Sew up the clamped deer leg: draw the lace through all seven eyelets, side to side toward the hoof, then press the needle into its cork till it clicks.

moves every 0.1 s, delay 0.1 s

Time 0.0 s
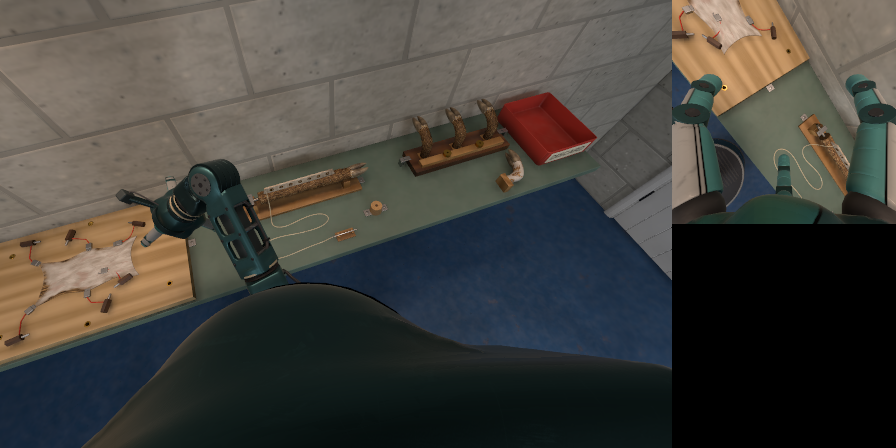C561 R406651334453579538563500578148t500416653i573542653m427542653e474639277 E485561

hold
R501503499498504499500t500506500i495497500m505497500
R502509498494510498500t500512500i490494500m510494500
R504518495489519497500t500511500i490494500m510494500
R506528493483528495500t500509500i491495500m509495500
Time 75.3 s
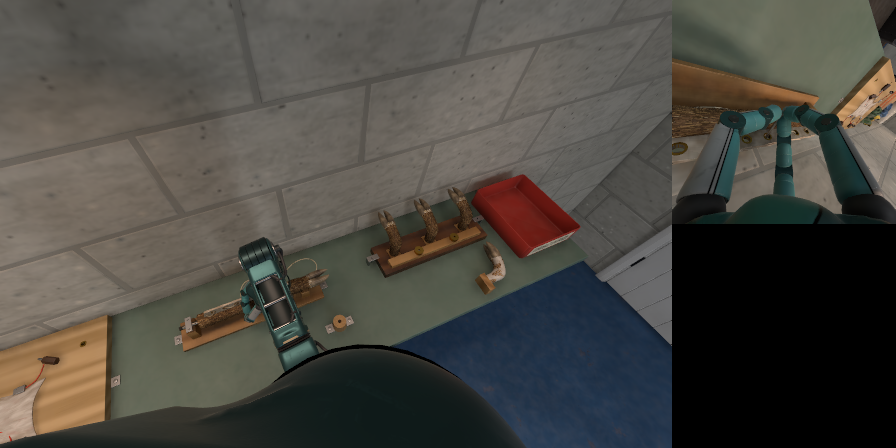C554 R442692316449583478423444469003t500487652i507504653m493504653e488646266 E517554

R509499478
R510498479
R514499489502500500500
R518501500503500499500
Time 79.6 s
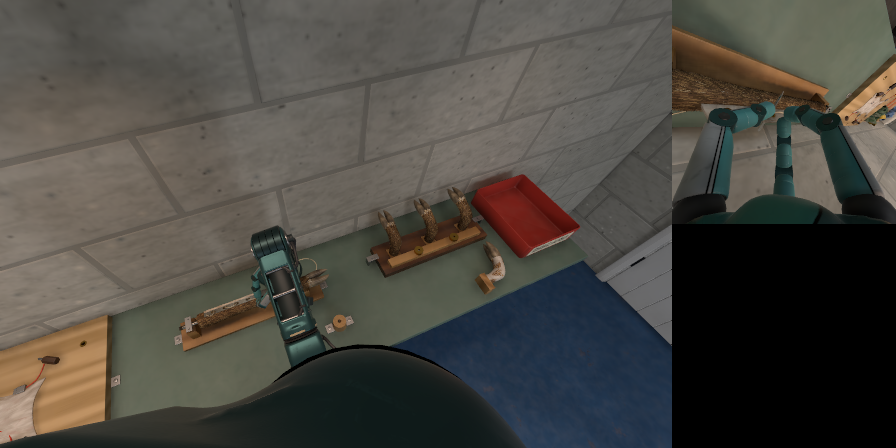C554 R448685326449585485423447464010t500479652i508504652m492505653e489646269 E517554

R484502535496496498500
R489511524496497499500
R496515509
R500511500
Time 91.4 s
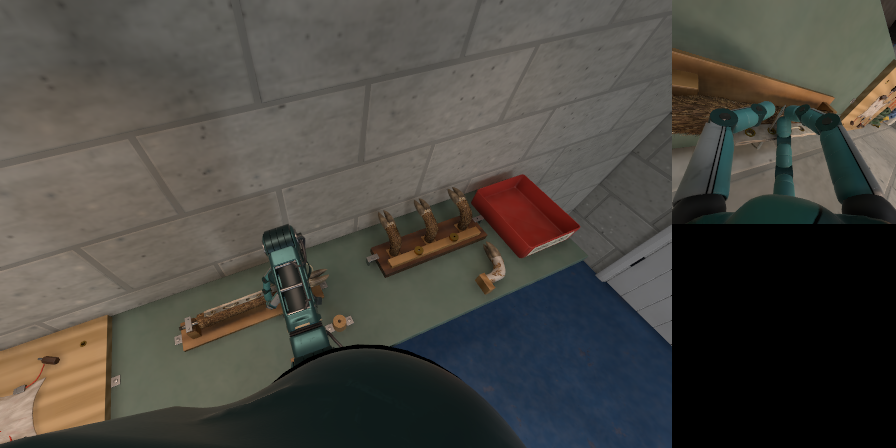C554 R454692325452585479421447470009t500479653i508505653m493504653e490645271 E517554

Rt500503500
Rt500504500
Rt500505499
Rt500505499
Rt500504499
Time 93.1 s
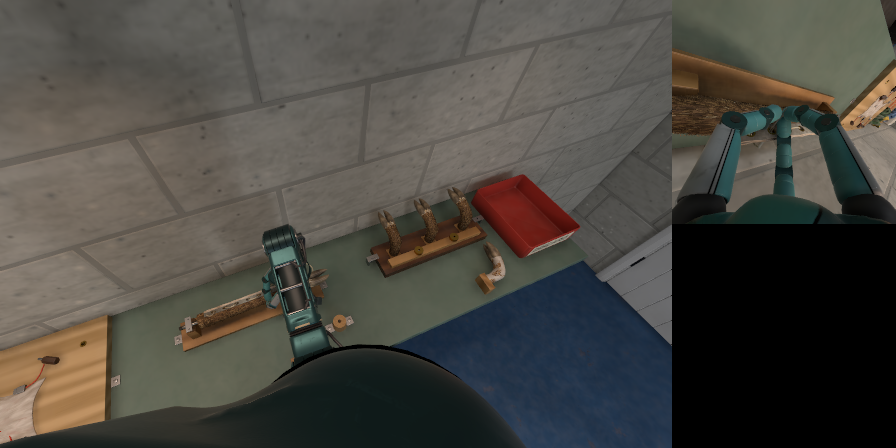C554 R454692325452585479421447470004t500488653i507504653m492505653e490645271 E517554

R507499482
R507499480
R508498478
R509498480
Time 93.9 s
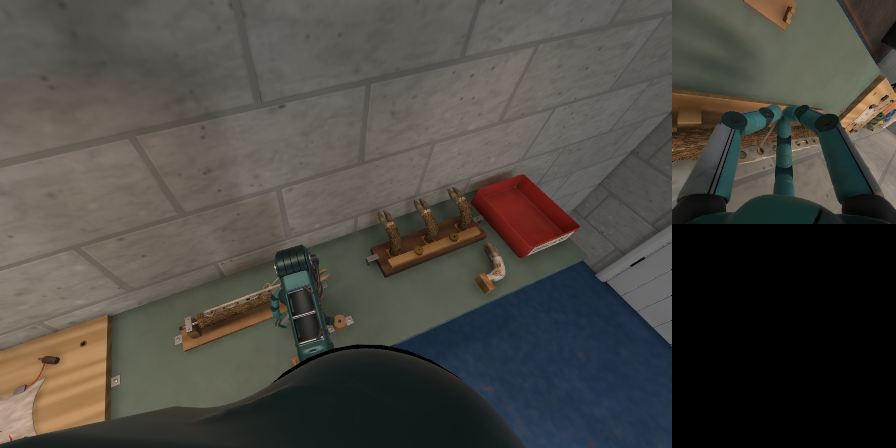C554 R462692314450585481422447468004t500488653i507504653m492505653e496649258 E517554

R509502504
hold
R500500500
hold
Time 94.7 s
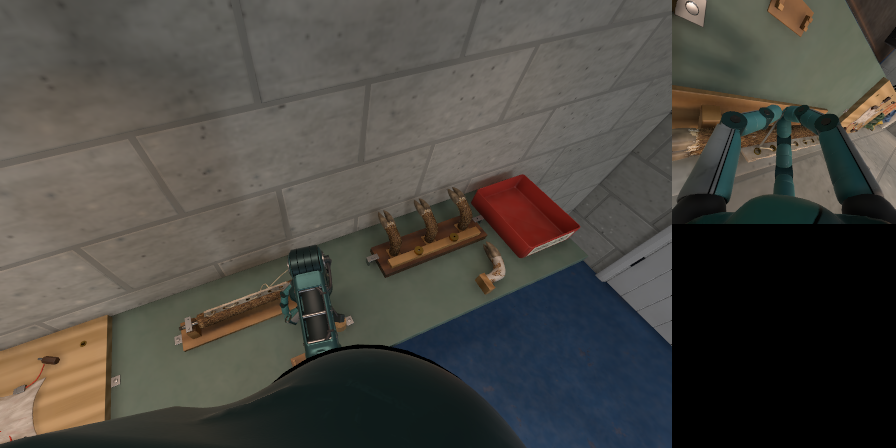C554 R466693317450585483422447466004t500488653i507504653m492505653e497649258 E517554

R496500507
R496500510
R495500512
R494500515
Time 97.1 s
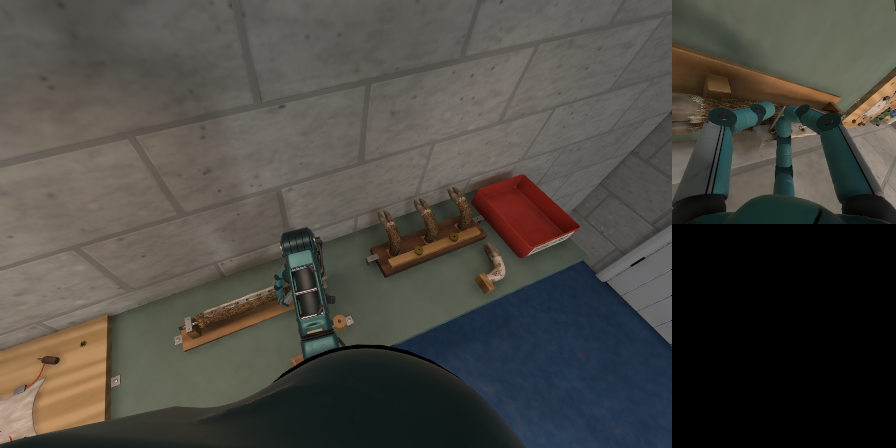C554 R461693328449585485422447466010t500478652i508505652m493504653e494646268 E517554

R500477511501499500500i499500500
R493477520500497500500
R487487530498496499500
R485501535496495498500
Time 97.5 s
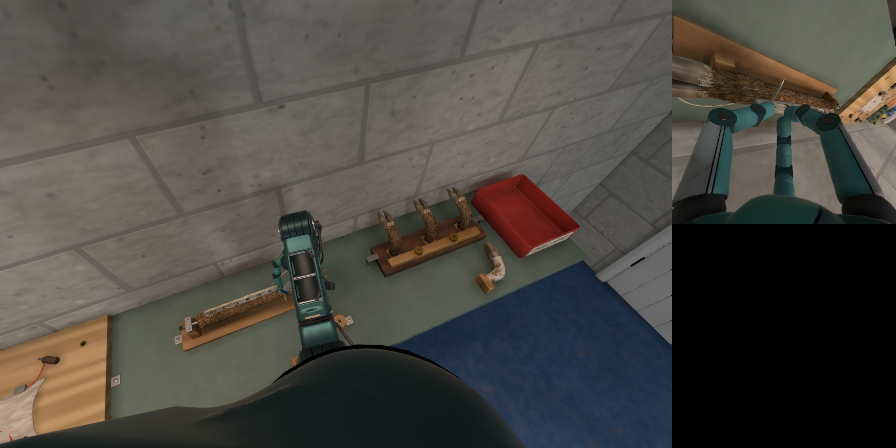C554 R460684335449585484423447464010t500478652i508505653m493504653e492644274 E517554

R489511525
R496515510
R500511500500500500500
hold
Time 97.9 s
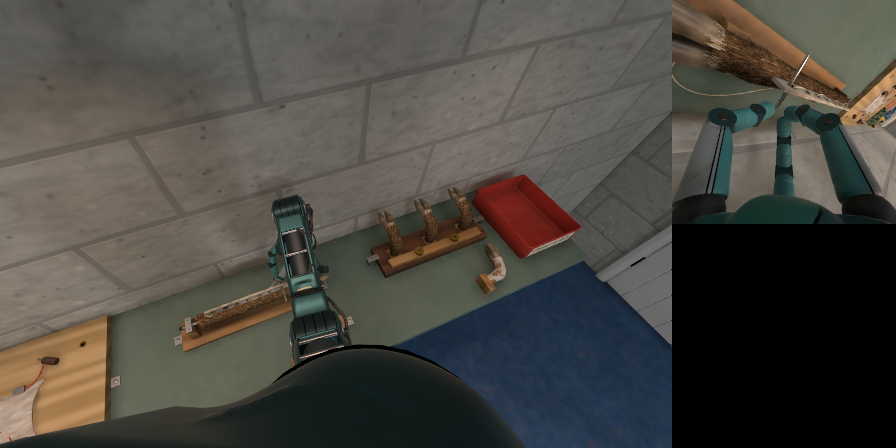C554 R456688342451585479424447463010t500478652i508505653m493504653e489638284 E517554

R501500499
hold
hold
hold
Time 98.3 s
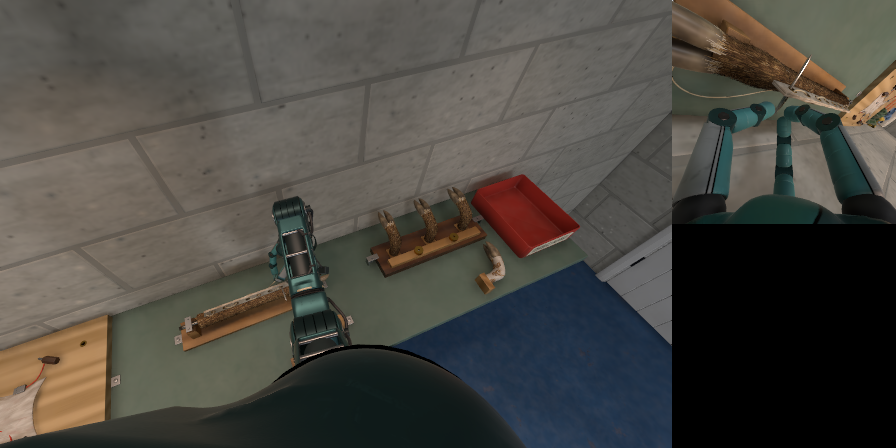C554 R456689342451585479424447463010t500478652i508505653m493504653e489638285 E517554

R500500500
hold
hold
R498503500
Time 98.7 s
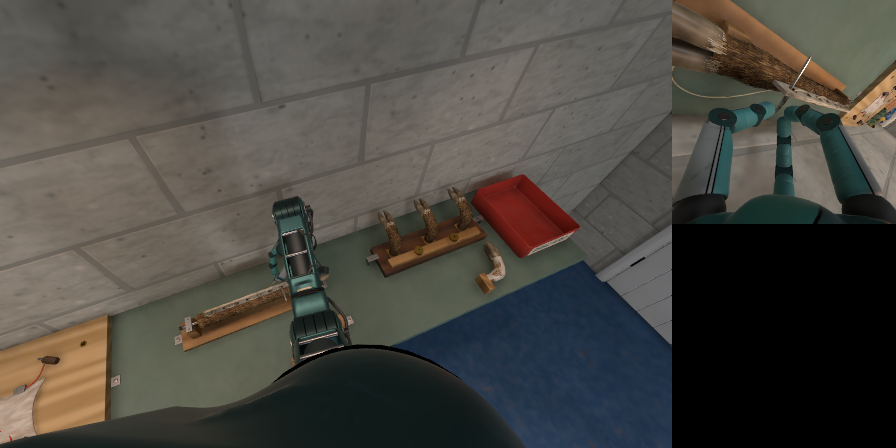C554 R456689342451585479424447463010t500478652i508505653m493504653e489638285 E517554

R496506499501499500500
R495507498
R496506498
R498505499
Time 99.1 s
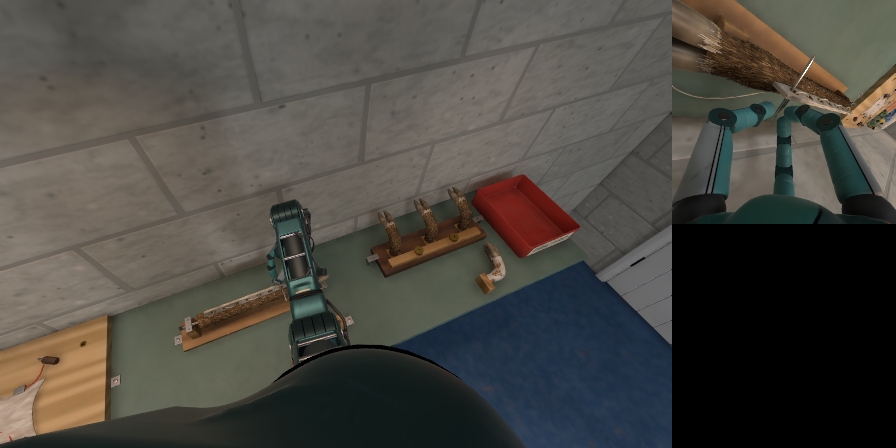C554 R455691342452585479424447462010t500478652i508505653m493504653e488638284 E517554

hold
R501502501
hold
R501501500
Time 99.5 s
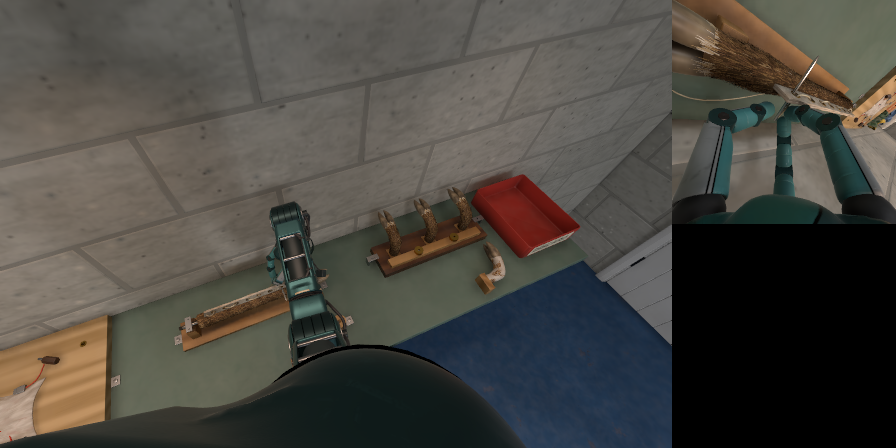C554 R455692342452585479424447462010t500478652i508505653m493504653e488638284 E517554

hold
hold
hold
Rt500502501
hold
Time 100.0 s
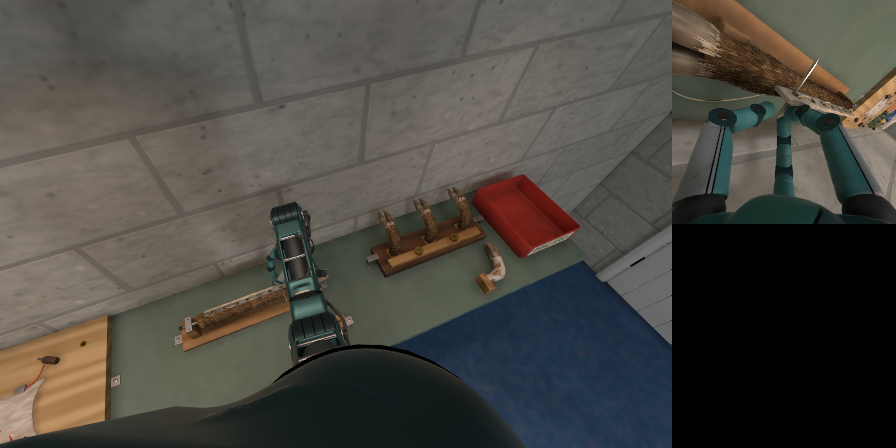C554 R455692342452585479424447462010t500478652i508505653m493504653e488638284 E517554

Rt500502501
Rt500502501
Rt500503501
hold
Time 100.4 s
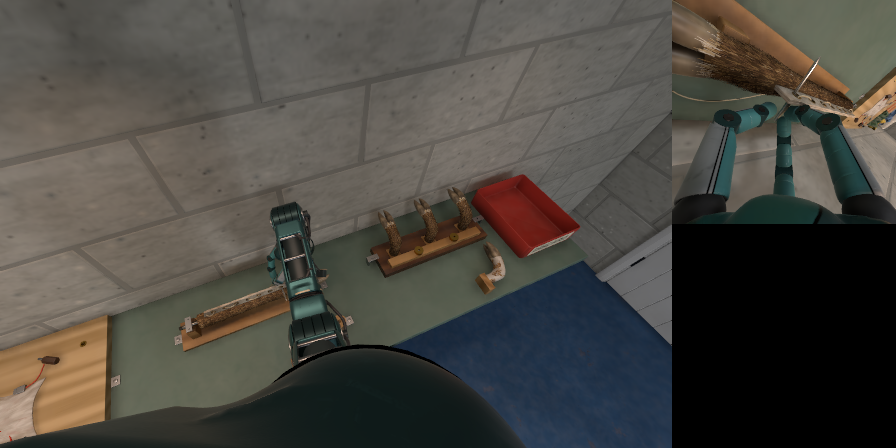C554 R455692342452585479424447462008t500481654i508505653m493504653e488638284 E517554

Rt500504500
Rt500505499
Rt500506499
Rt500506498
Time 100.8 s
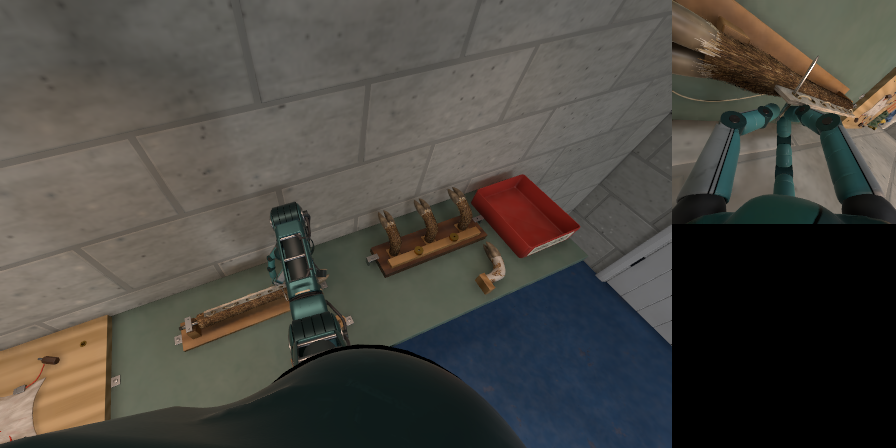C554 R455692342452585479424447462005t500486654i508505653m493504653e488638284 E517554

Rt500508497m500500499
Rt500509496i498499500
Ri498499499m500500499
Rt500508496i497498499
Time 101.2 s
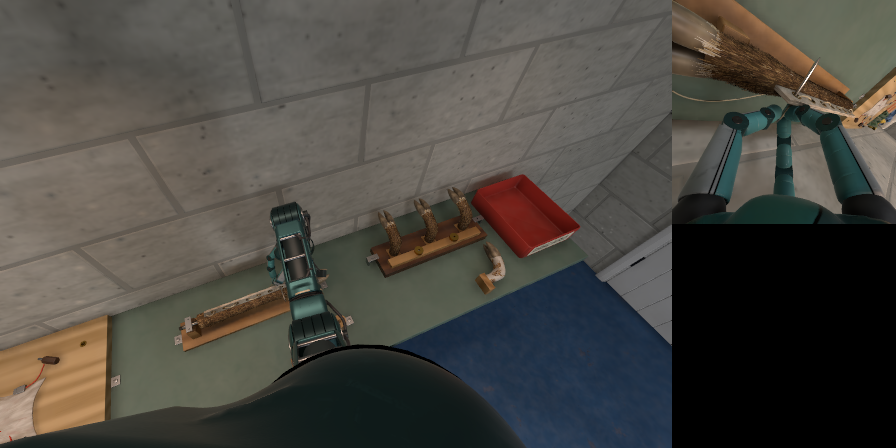C554 R455692342452585479424447462004t500488654i508505653m492505653e488638284 E517554

Ri496498498m502499499
hold
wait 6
Rt500497499i500500499m501499500
Rm502499500
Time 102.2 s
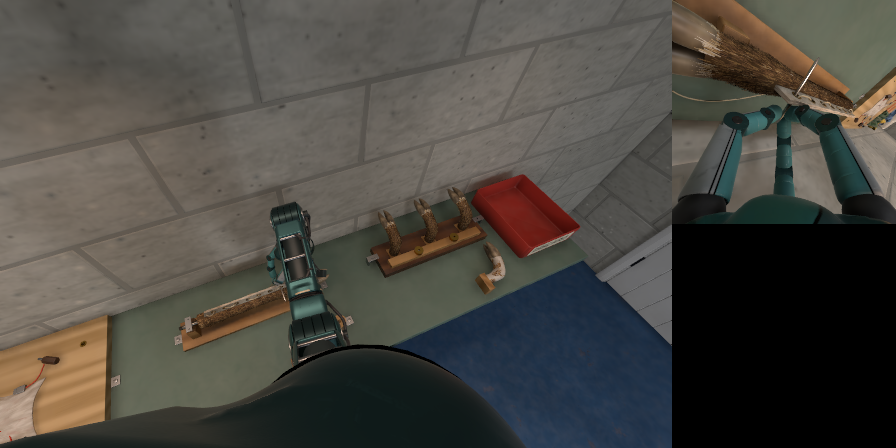C554 R455692342452585479424447462004t500488653i508504653m492505652e488638284 E517554

Rt500497500
Rt500497500i499500500m502499500
Rt500497500m501500500
Rt500497500
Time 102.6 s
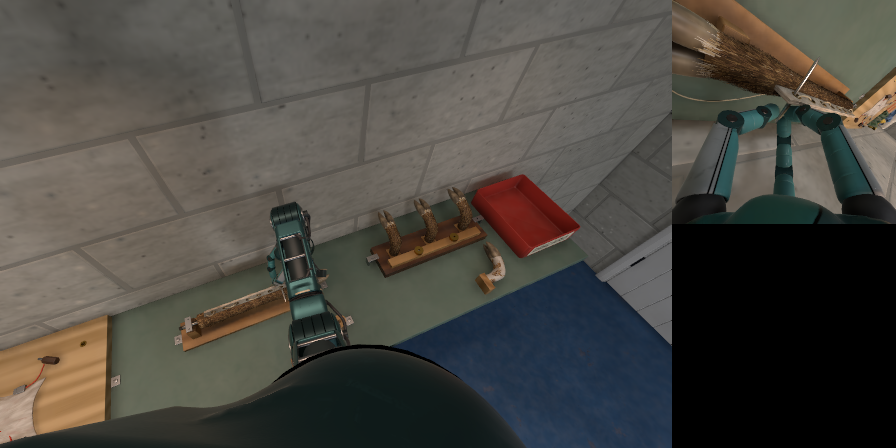C554 R455692342452585479424447462006t500484653i508505652m493504653e488638284 E517554

Rt500497500
Rt500497500
Rt500497500
hold
hold
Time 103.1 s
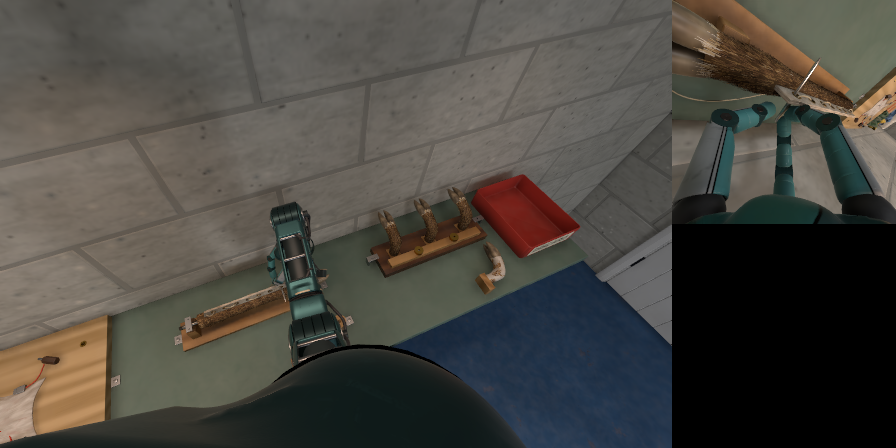C554 R455692342452585479424447462009t500479653i508505653m493504653e488638284 E517554

hold
R499499500
R499497499
R500494500
R503493501
R505492502
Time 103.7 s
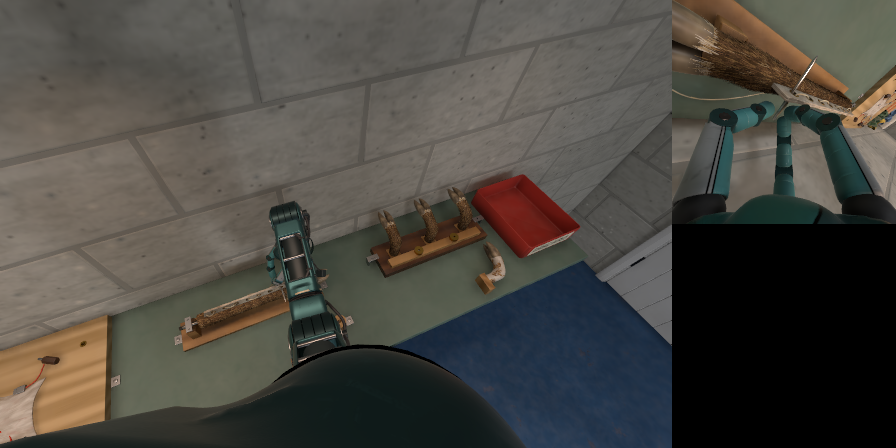C554 R454691342452585479424447462010t500478653i508505653m493504653e488638284 E517554

R505493502
R503496501500499501500
hold
R500500500500500500500
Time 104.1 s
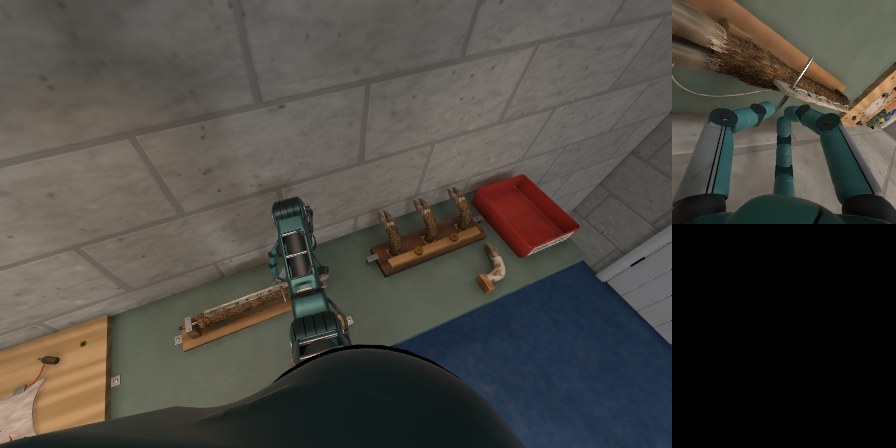C554 R456689342451585479424447462010t500478653i508505653m493504653e489638285 E517554

hold
hold
R497503498501499500500
R495506497501498501500
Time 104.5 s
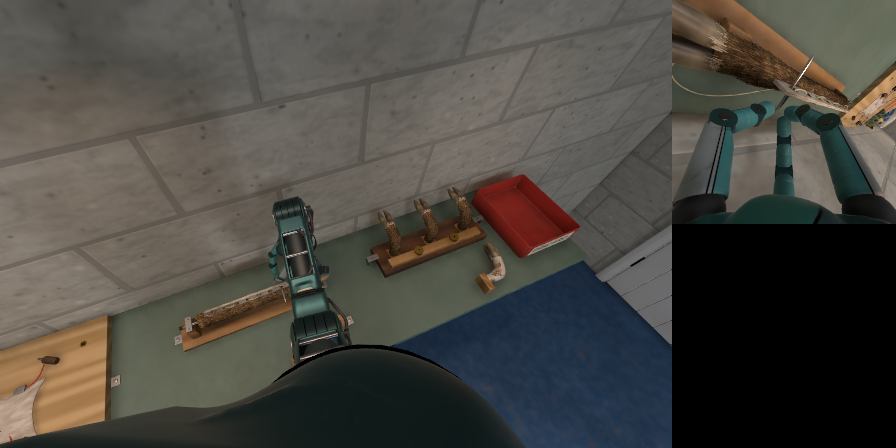C554 R456689342451585479424447462010t500478653i508505653m493504653e489638285 E517554

R494507497501497501500
R495506498501498500500
R497505499501499500500
R500503500
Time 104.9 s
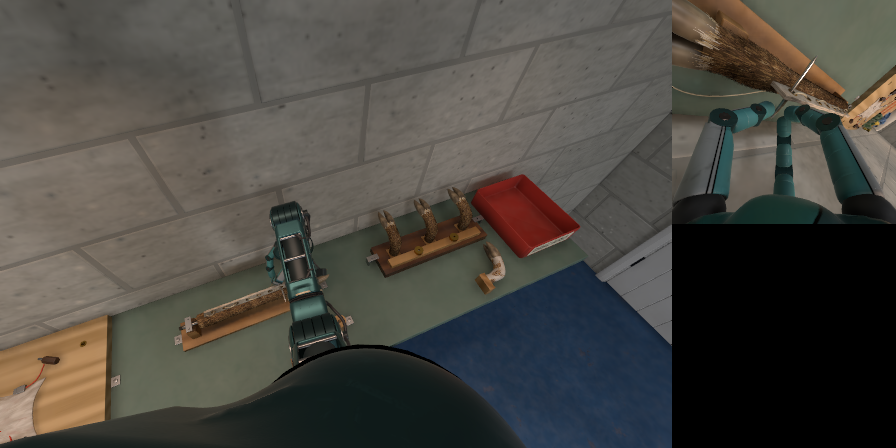C554 R454691341451585479426447459010t500478653i508505653m493504653e488639283 E517554

R502502500
hold
hold
R500500501
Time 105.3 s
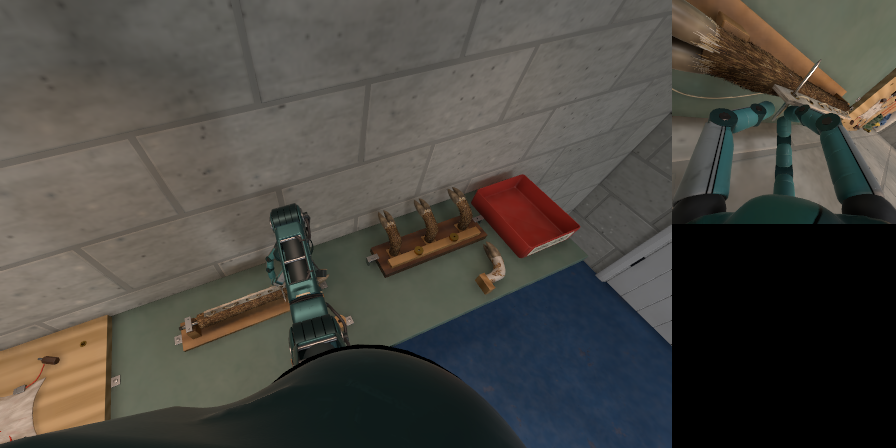C554 R454692341451585479426447458010t500478653i508504653m493504653e488639283 E517554

hold
hold
Rt500502501
hold
Rt500502501
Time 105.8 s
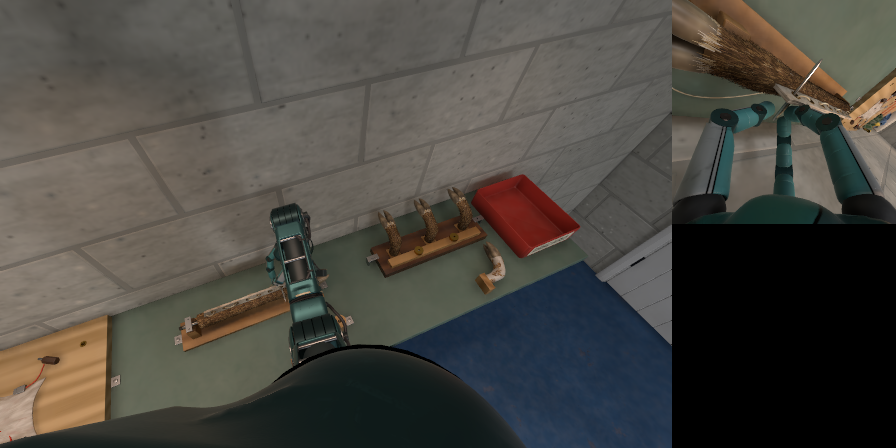C554 R454692341451585479426447458009t500479654i508505653m493504653e488639283 E517554

Rt500503501
Rt500503500
Rt500505500
Rt500506499
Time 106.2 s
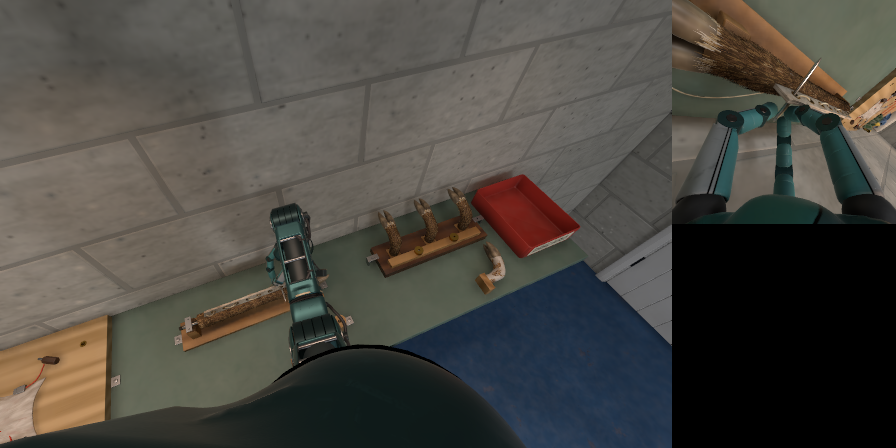C554 R454692342451585479426447458007t500482654i508505653m493504653e488639283 E517554

Rt500506499
Rt500504499
Rt500502499
hold
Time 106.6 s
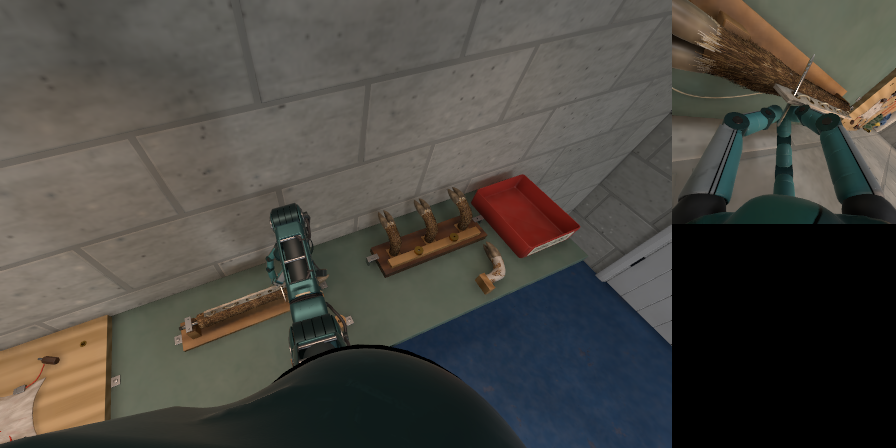C554 R454692342451585479426447458002t500489653i508505653m493504653e488639283 E517554

hold
hold
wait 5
Rt500497500
hold
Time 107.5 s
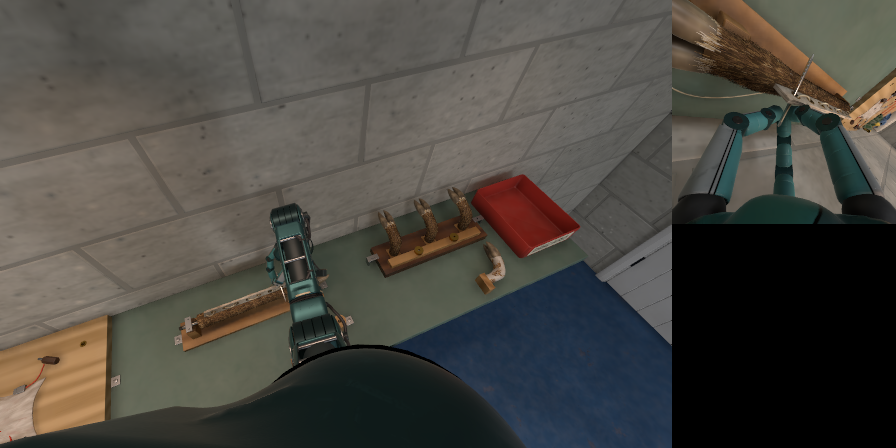C554 R454692342451585479426447458002t500489653i508505653m493504653e488639283 E517554

hold
Rt500497500
hold
Rt500497500
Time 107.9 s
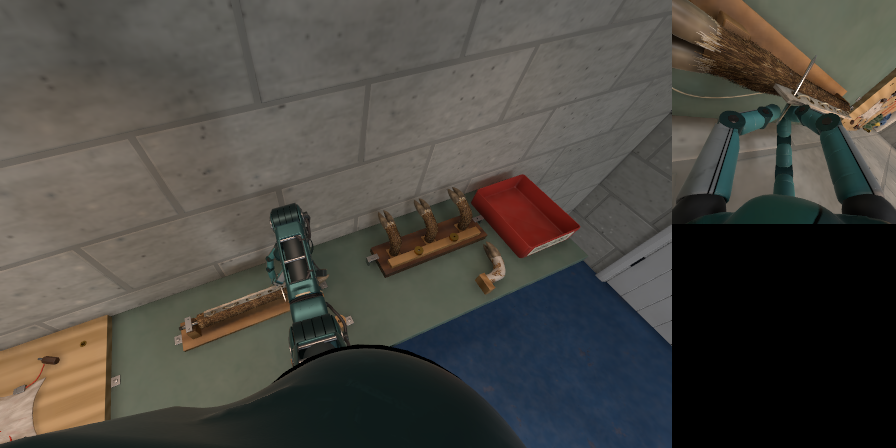C554 R454692342451585479426447458005t500485653i508505653m493504653e488639283 E517554

Rt500497500
Rt500497500
Rt500497500
Rt500497500
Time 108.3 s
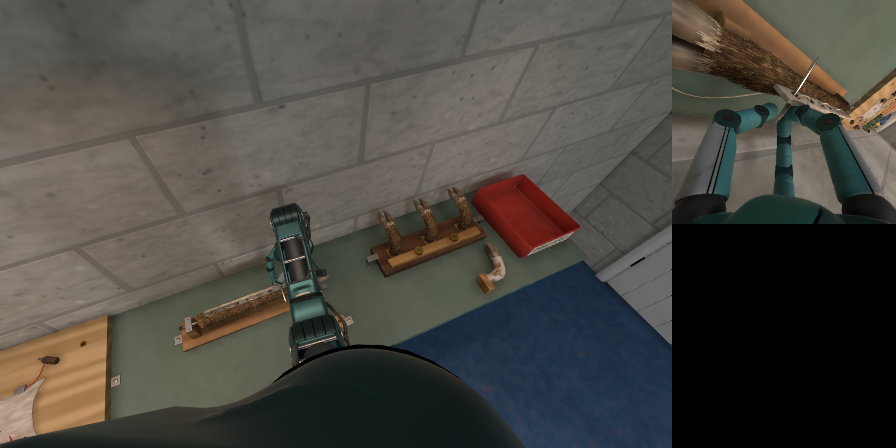C554 R454692342451585479426447458008t500481653i508505653m493504653e488639283 E517554

Rt500497500
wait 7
R499499499
R498499499
R498499499
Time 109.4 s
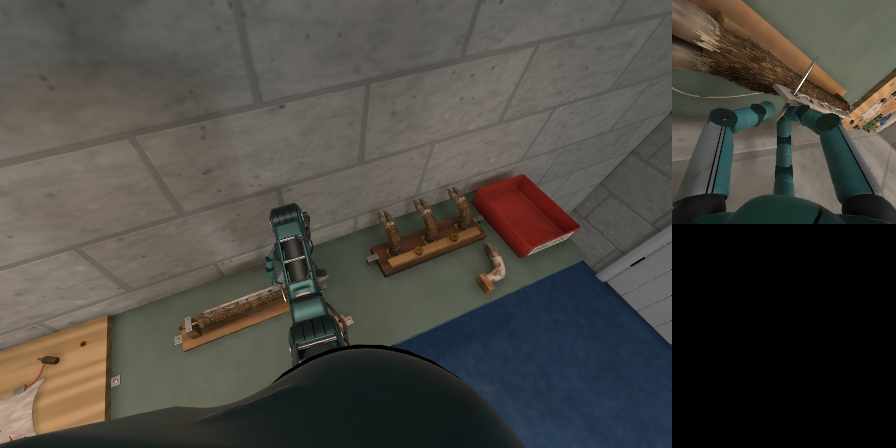C554 R454692341451585479426447458010t500478653i508505653m493504653e488639283 E517554

hold
hold
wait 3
R501498500
R502497500
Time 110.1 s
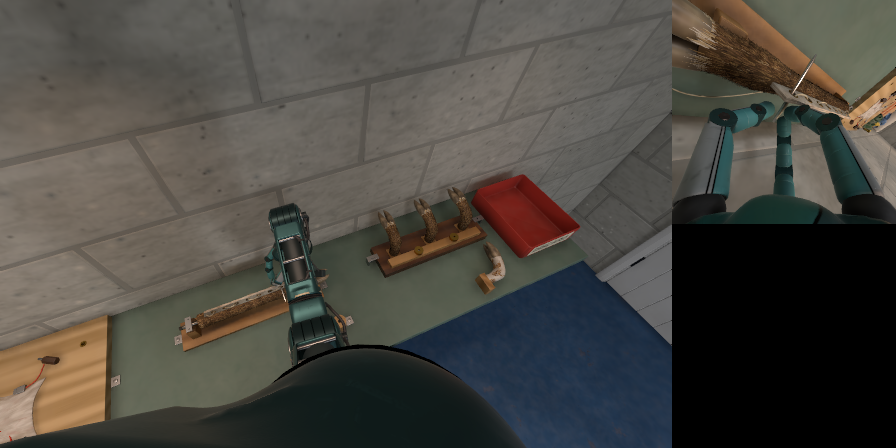C554 R454692341451585479426447458010t500478653i508505653m493504653e488639283 E517554

R502497501
R502498501
R502500501
R502501501
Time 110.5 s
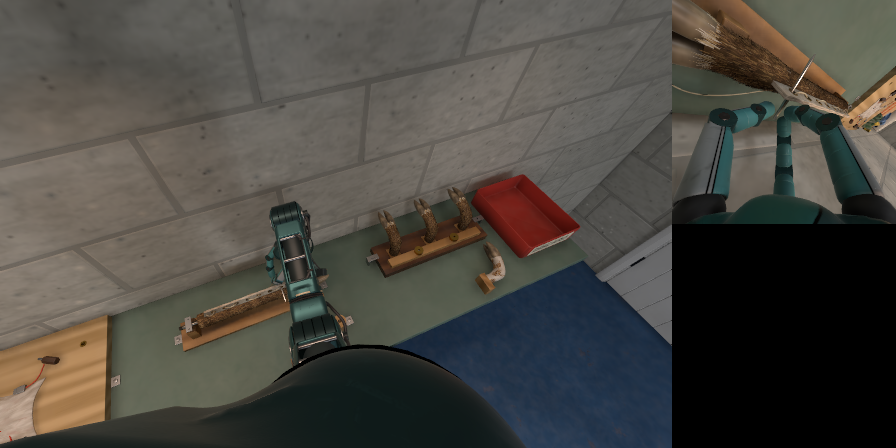C554 R454691342451585479426447458010t500478653i508505653m493504653e488639283 E517554

hold
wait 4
Rt500502501
hold
Rt500502501
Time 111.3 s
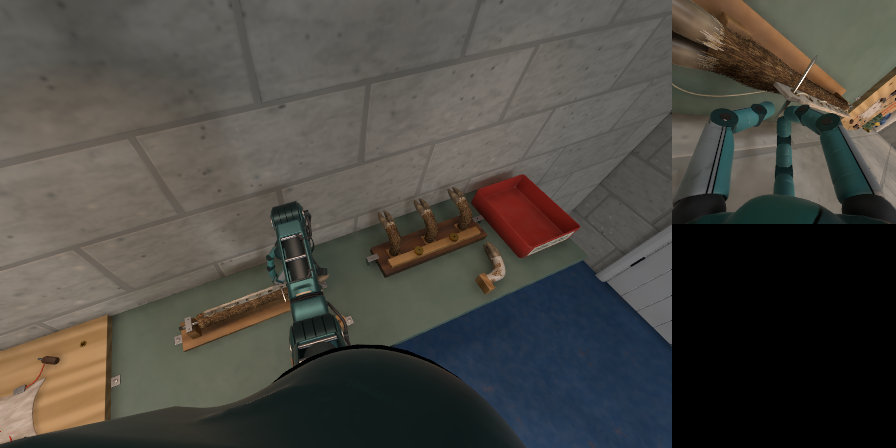C554 R455691342451585479426447458009t500479653i508505653m493504653e489639284 E517554

Rt500503501
hold
Rt500504500
Rt500506499
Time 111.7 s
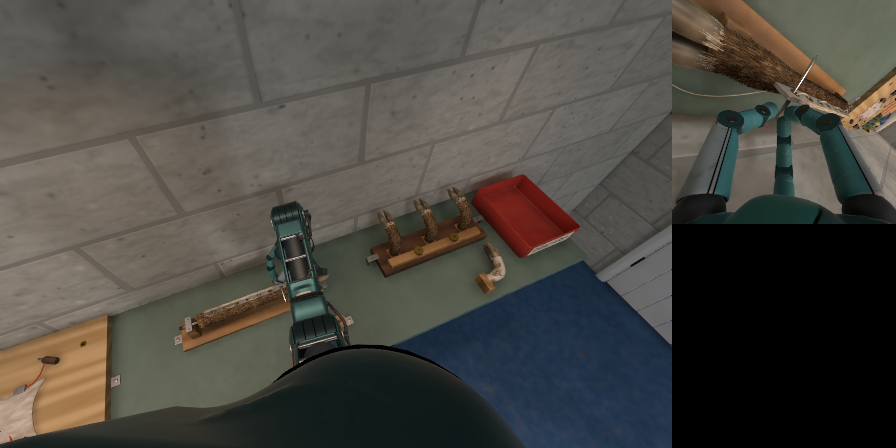C554 R455691342451585479426447458007t500482655i508505653m493504653e489639284 E517554

Rt500506499
Rt500506498
Rt500508496m500500499
Rt500509496
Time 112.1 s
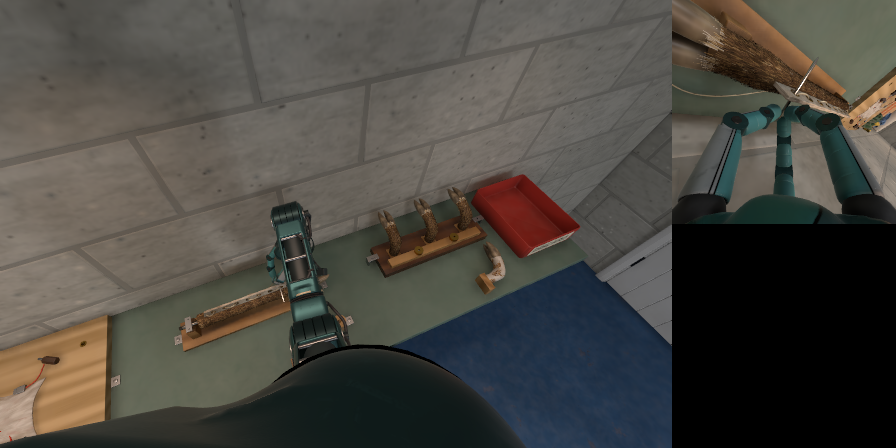C554 R455691342451585479426447458004t500487654i508505653m492504653e489639284 E517554

Rt500509495i498499499m500500499
hold
Ri497498499m502499499
Rm503498499
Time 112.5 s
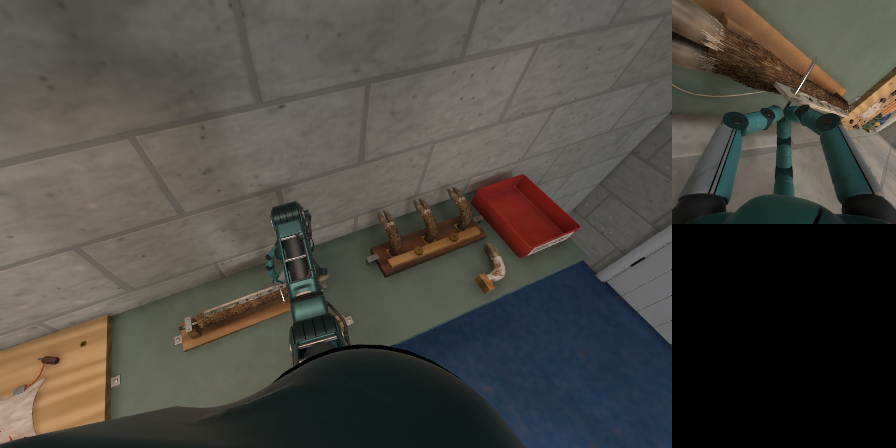C554 R455691342451585479426447458004t500489653i508504653m491505653e489639283 E517554

hold
hold
hold
hold
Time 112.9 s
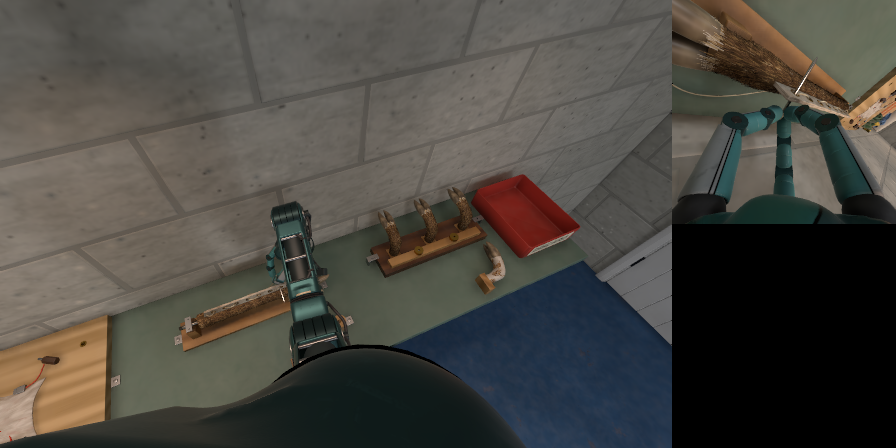C554 R455691342451585479426447458003t500489653i507504653m492505653e489639284 E517554

hold
hold
hold
R501500500
R502499501
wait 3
